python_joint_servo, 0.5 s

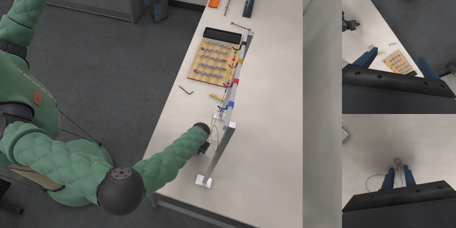R joints -60 130 31 98 107 -54 3, 779 -456 12, 0 0 -100, -50 87 0, 26. L joints 130 21 -101 84 -54 98 -117, 740 -25 565, 0 0 -100, 0 100 0, 110. Torso joints 610. Camera 481 -810 1079, 21 49 -85, 92 -40 0
right.servo_j([-1.051, 2.277, 0.539, 1.702, 1.871, -0.936, 0.045])
right.gripper.move(0.026)
left.servo_j([2.267, 0.363, -1.755, 1.469, -0.942, 1.711, -2.050])
left.gripper.move(0.110)
torso.move(0.610)

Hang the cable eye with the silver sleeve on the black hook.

right.servo_j([-1.051, 2.275, 0.542, 1.702, 1.874, -0.939, 0.039])
right.gripper.move(0.000)
left.servo_j([2.267, 0.363, -1.755, 1.469, -0.942, 1.710, -2.050])
